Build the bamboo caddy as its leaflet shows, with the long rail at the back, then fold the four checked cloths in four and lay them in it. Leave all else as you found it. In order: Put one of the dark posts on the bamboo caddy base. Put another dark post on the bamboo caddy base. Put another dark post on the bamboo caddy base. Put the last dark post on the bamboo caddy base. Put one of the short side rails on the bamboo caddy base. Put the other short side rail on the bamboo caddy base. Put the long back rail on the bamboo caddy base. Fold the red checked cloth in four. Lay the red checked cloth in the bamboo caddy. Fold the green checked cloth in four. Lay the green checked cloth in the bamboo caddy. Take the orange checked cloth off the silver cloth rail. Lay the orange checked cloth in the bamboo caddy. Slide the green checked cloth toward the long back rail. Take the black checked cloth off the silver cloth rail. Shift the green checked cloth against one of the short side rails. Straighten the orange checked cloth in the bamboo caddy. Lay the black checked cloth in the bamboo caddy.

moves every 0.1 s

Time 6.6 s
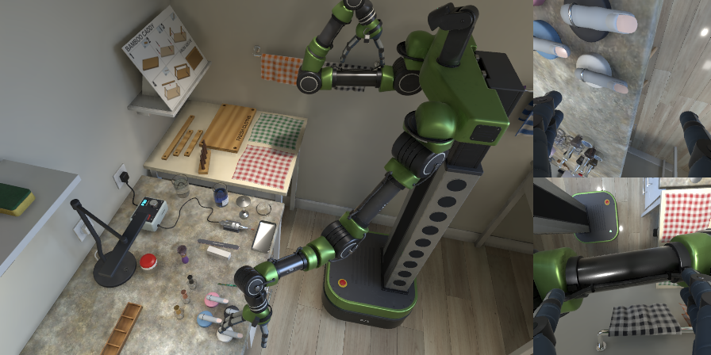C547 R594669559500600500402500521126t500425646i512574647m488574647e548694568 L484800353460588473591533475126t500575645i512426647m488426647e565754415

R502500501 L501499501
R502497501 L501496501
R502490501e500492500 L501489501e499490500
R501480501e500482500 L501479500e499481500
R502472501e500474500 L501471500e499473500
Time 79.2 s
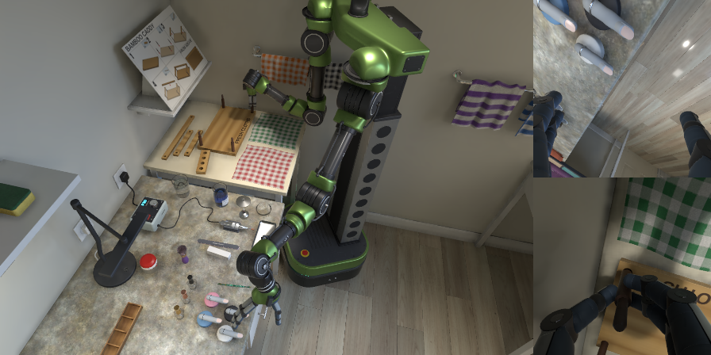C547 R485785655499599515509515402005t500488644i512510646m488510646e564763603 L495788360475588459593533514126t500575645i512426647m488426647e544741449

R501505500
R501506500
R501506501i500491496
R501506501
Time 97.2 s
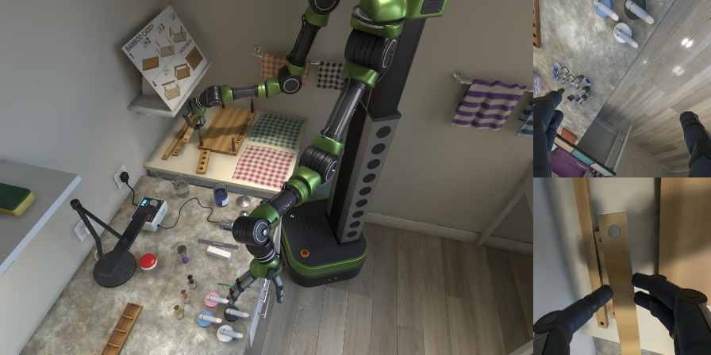C547 R413779601470595508592531477021t500481645i512519647m488519647e530717602 L495745360475588459593533514126t500575645i512426647m488426647e544698449

R501499501
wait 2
R501497501 L501496501
R501490501e499491500 L501490501e499490499
R501482501e499482500 L501481501e499481499
R501475501e498474500 L501474501e499474500
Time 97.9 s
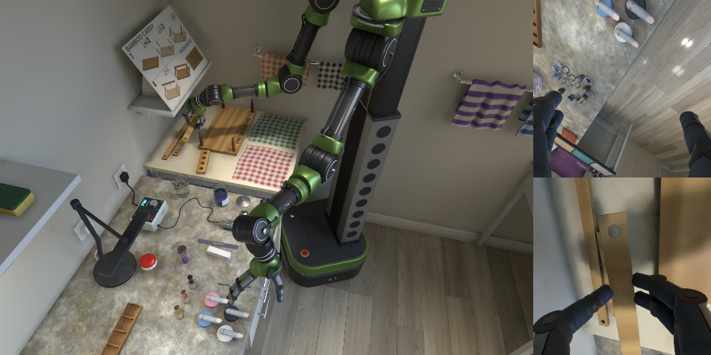C547 R413777601470595508592531477021t500481645i512519647m488519647e531715602 L495742359475588459593533514126t500575645i512426647m488426647e544697449

R501475501e498473500 L501474502e499473500
R501481501e498480500 L501481502e499479500
hold
hold
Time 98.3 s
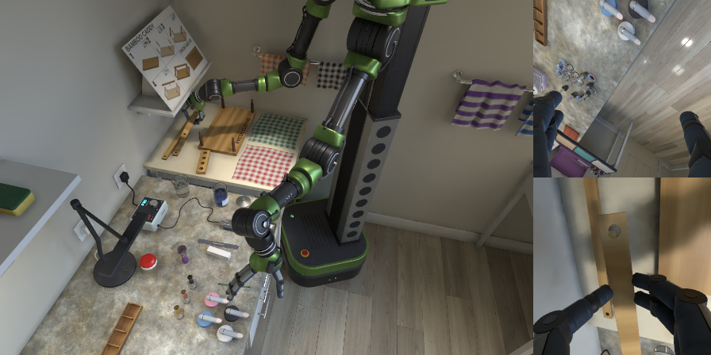C547 R413770601470595508592531477021t500481645i512519647m488519647e531708602 L495736360475588459593533514126t500575645i512426647m488426647e544690449

hold
hold
R501499501
hold
hold
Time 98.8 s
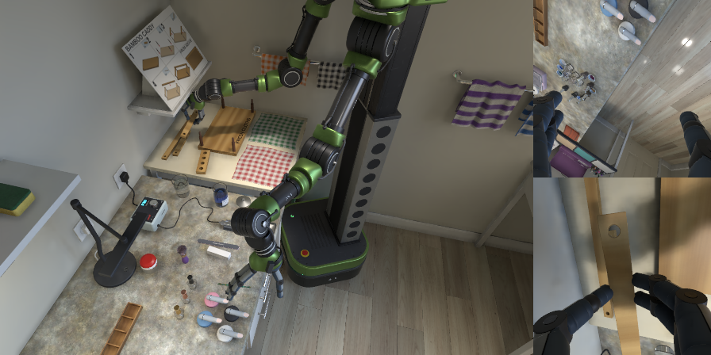C547 R413770601470595508592531477021t500481645i512519647m488519647e531708602 L495736360475588459593533514126t500575645i512426647m488426647e544690449

R504499500499502500500
R508499498499506499500
R514499495498511499500
R519498492498516498500t500516494i500485494
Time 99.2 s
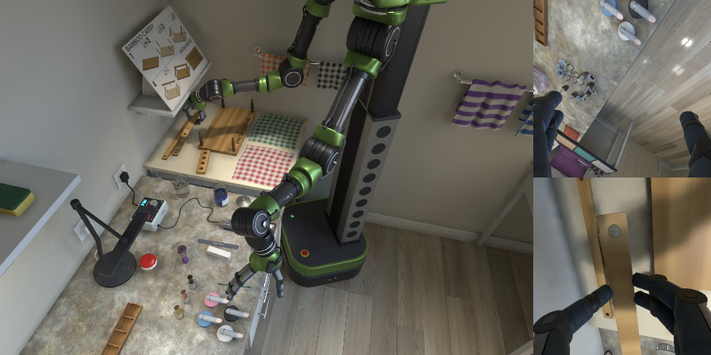C547 R415770600471595509591530471021t500481645i512519647m488519647e532708602 L495736360475588459593533514126t500575645i512426647m488426647e544690449

R523498490497520498500
R525497489497522497500
R526498489497522497500
R525497490497522497500
